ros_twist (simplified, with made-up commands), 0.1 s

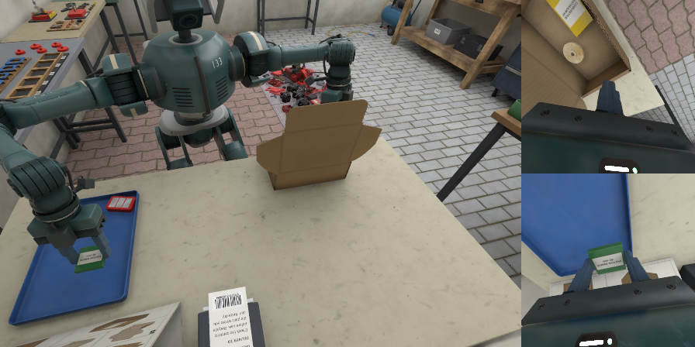R 483 -393 92, 20 -6 -98, 26 97 0, 55. L 387 338 139, 17 0 -98, -41 91 -7, 0. Base. Camera 870 -175 618, -60 32 -73, 46 89 1

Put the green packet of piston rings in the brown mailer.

right_twist: {linear: {x: -0.062, y: 0.248, z: 0.010}, angular: {x: 0.00, y: 0.00, z: 0.00}}
right_gripper: {position: 0.053}
left_twist: {linear: {x: 0.000, y: 0.000, z: 0.000}, angular: {x: 0.00, y: 0.00, z: 0.00}}
left_gripper: {position: 0.000}
cmd_vel: {linear: {x: 0.000, y: 0.000}, angular: {z: 0.00}}
